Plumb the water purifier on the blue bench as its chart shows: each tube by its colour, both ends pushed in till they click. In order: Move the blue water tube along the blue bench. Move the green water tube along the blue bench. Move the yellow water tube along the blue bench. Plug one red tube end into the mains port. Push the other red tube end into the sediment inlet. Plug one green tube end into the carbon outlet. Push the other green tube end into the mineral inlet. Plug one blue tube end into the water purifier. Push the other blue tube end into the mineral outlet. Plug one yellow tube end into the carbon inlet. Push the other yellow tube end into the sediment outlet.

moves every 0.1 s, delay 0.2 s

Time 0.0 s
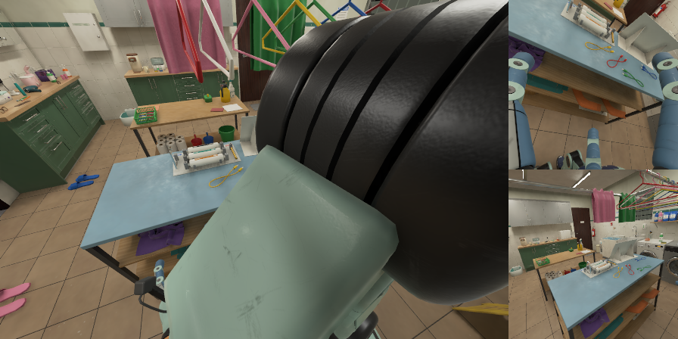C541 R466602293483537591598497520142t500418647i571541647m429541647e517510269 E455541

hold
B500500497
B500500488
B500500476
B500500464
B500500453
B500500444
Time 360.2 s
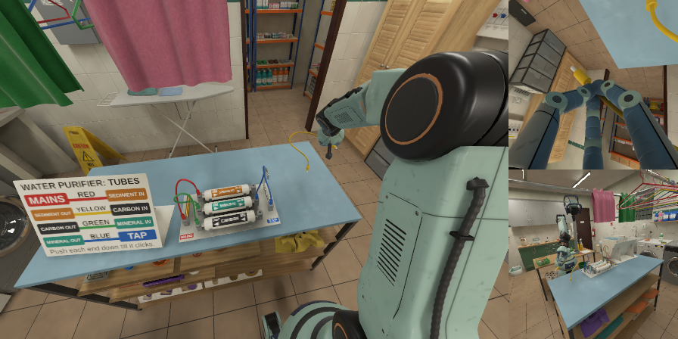C546 R583608398537577552431485571000t500496647i508501649m493504649e552518288 E488546

R498500475505516510500
R497500475505515510500
R497501475505516510500
R497502475505516510500
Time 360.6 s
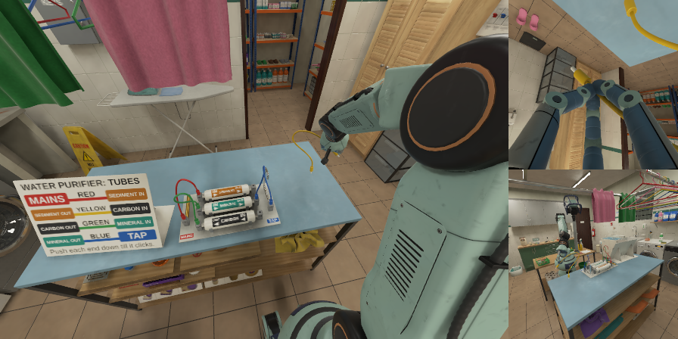C546 R583608387538578550453470583000t500496647i508501649m493504649e552514280 E488546

R496502475504516510500
R495502475504516510500
R495502476505516509500
R494503477505516509500
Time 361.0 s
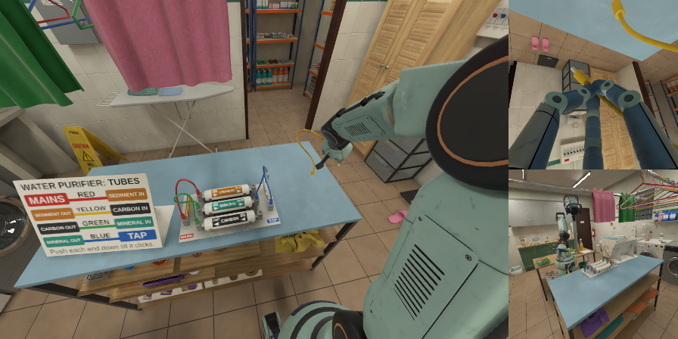C545 R581609376537580547479458588000t500496647i508501649m493504649e551511273 E488546

R491503477505516509500
R488503477505516509500
R486504476505517509500
R483505477505517509500
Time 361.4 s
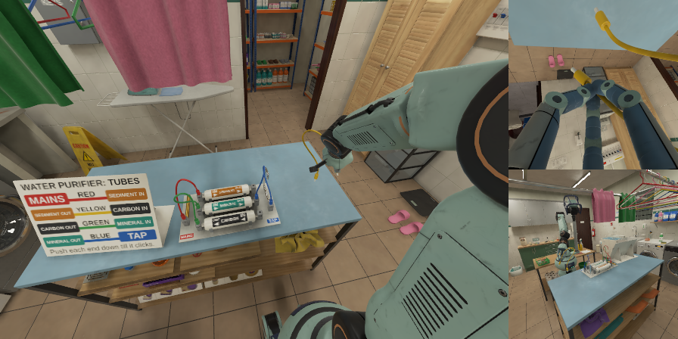C546 R578610365537581545507449586000t500496647i508501649m493504649e550509266 E488546

R480506478505516509500
R478507478505516508500
R477507479505517508500
R476507479504517509500
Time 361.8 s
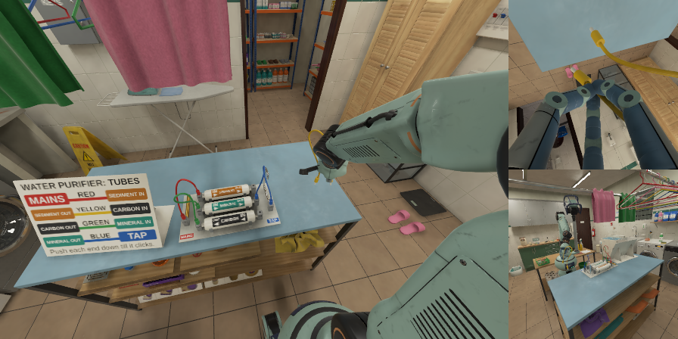C545 R570612355538582543534445576000t500496647i509501649m493504649e549508259 E488546

R477507481504516508500
R486504489503510505500
hold
R500500500
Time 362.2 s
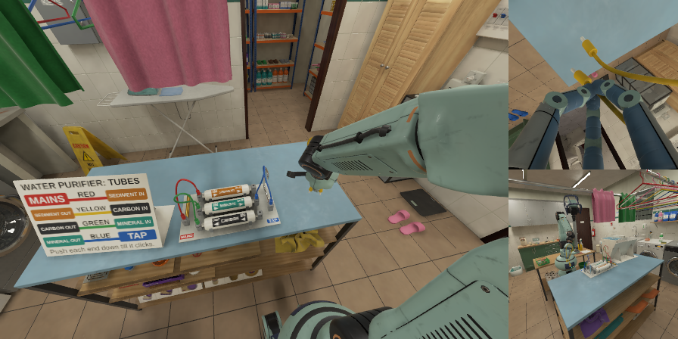C545 R560615347538584540557445561000t500496647i509501649m493504649e549508257 E488546

hold
R500500500
hold
hold
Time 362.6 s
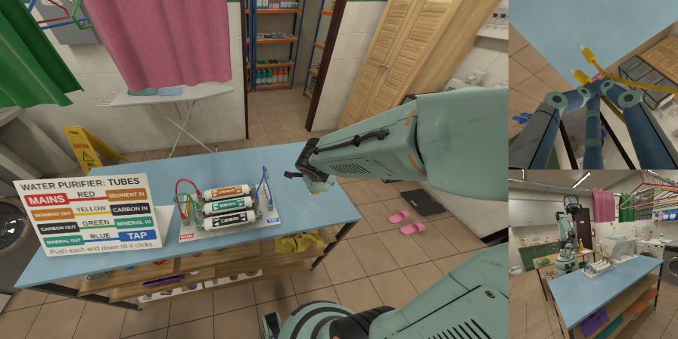C546 R560615347538584539558446560000t500496647i509501649m493504649e549508257 E488546

hold
hold
hold
hold
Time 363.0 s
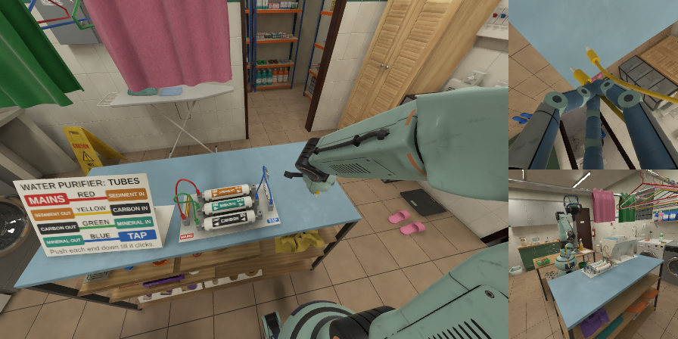C545 R560615347538584539558446561000t500496647i509501649m493504649e549508257 E488546

hold
hold
hold
hold
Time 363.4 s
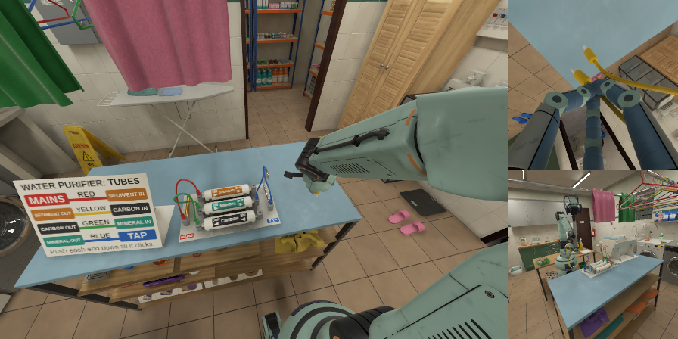C545 R560615347538584539558446561000t500496647i509501649m493504649e549508257 E488546

hold
hold
hold
hold
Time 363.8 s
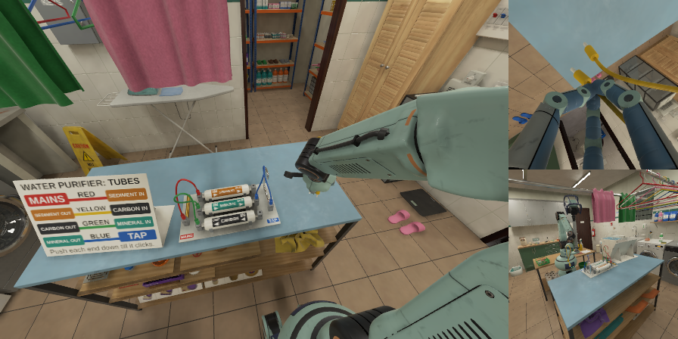C545 R560615347538584539558446561000t500496647i509501649m493504649e549508257 E488546

hold
hold
hold
hold
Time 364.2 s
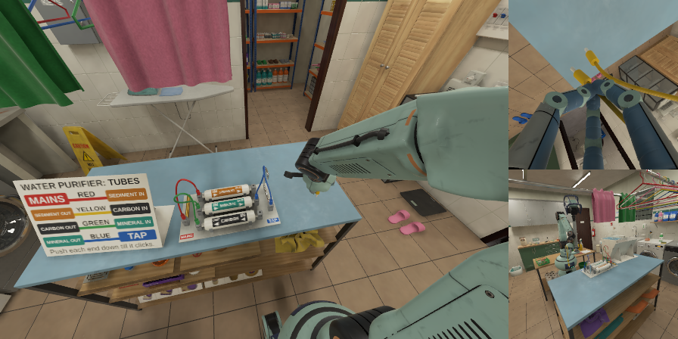C545 R560615347538584539558446561000t500496647i509501649m493504649e549508257 E488546

hold
hold
hold
hold
